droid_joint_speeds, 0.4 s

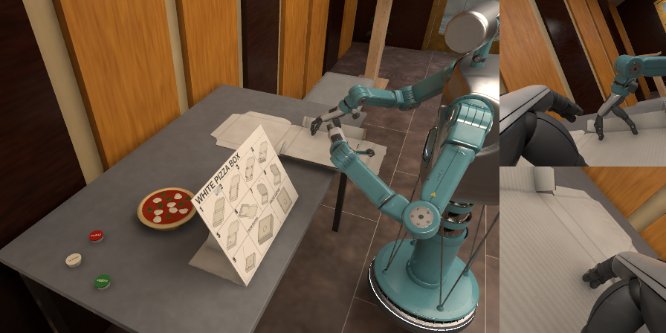R joints 47 22 -49 101 19 -78 39, 553 -93 15, 3 1 -100, 98 21 3, 96, tips 15 -10 122, 22 106 124, 4 107 125. L joints 17 50 -12 118 104 -46 -28, 442 156 140, 6 -67 -74, -61 57 -56, 96, tips 15 12 123, 21 -105 125, 4 -106 126. Torso joints 258. Base. Camera 206 1326 885, 37 -72 -59, -89 -45 -2

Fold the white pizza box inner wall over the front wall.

[0.00, 0.00, 0.00, 0.00, 0.00, 0.00, 0.00, 0.00, 0.000, 0.000, 0.000, 0.000, 0.000, 0.000, 0.000, 0.000, 0.000, -0.76, -0.54, 0.52, -0.08, 0.71, -0.16, -1.04, 0.00, 0.000, 0.000, 0.000, 0.000, 0.000, 0.000, 0.000, 0.000, 0.000, 0.000, 0.000, 0.000, 0.000]
